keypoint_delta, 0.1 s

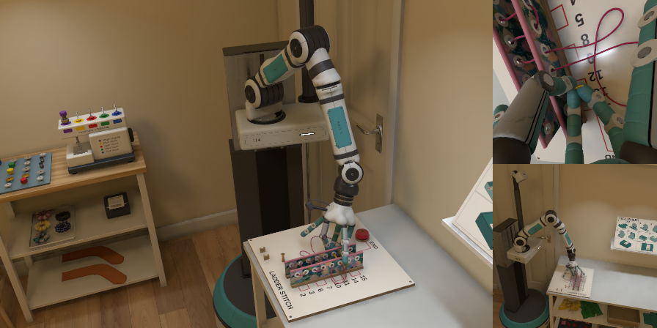R 175 1048 1314, -29 91 -30, 80 40 45, 3, tips 0 -10 145, 103 -33 138, 7 8 146, -6 6 145, -101 -33 139. Base. Camera 1095, -4 48 88, 100 9 0

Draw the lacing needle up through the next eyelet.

R495497514502503507497498499t500505497i497501501m496495496r504497497l503501502
